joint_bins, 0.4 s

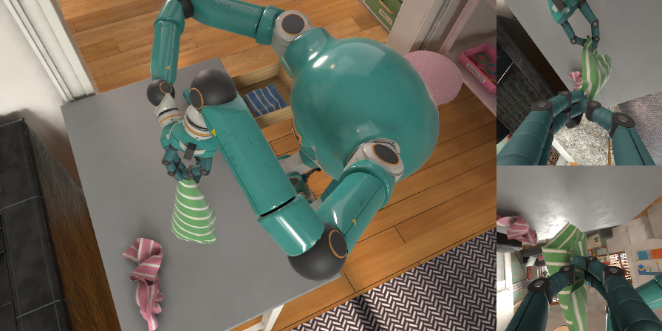R joints 118 69 -83 112 -30 27 33, 483 53 864, -6 92 -40, -99 -2 12, 0, tips 0 -5 146, 12 -1 146, -12 6 148. L joints 147 67 -64 100 104 -107 37, 508 132 1050, 33 -3 -94, -79 54 -29, 0, tips 0 6 144, 12 -1 146, -12 -1 145. Torso joints 273. Base. Camera 522 530 1740, -18 -46 -87, -94 34 2

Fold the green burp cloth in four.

159 133 107 125 116 145 143 0 128 128 128 128 128 128 128 128 128 119 133 131 121 141 133 66 0 128 128 128 128 128 128 128 128 128 129 128 128 128
